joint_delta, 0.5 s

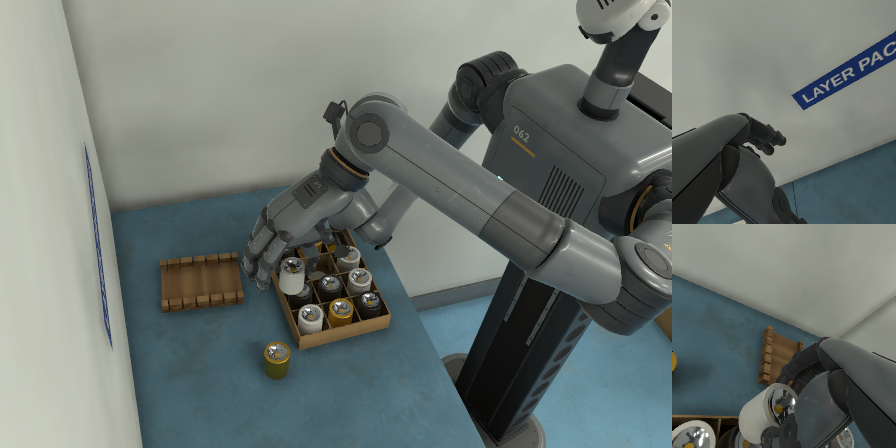R joints -8 24 -25 122 -16 -91 68, 458 -264 154, 0 0 -100, 75 -66 1, 45, tips 17 15 123, 26 76 124, 6 77 124, -13 42 57. L joints 101 42 -64 74 -107 87 -127, 620 -19 534, 0 0 -100, -100 0 0, 96, tips 17 13 122, 29 -106 123, 6 -107 125, -18 -107 121. Torso joints 786. Base. Camera 928 470 1186, -43 -55 -71, -84 53 9

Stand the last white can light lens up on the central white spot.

R325500517598412477606485t502520496i499489498m500489497r500500500 L499500500501499499500500
